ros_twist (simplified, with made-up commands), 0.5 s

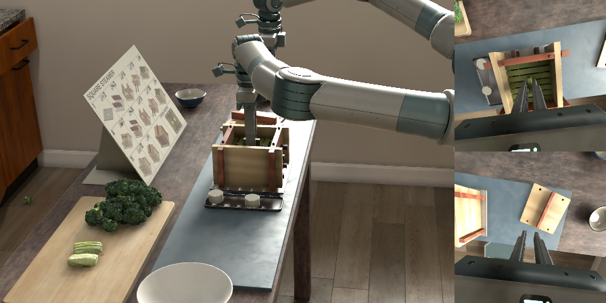R 644 -287 164, 0 0 -100, 0 -100 0, 20. L 653 1 112, 0 0 -100, 0 -100 0, 10. Base. Camera 303 1793 976, 20 -88 -44, -98 -20 -5

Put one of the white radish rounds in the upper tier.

right_twist: {linear: {x: 0.000, y: 0.000, z: 0.000}, angular: {x: 0.00, y: 0.00, z: 0.00}}
right_gripper: {position: 0.020}
left_twist: {linear: {x: -0.001, y: 0.002, z: 0.044}, angular: {x: 0.00, y: 0.00, z: 0.00}}
left_gripper: {position: 0.020}
cmd_vel: {linear: {x: 0.000, y: 0.000}, angular: {z: 0.000}}
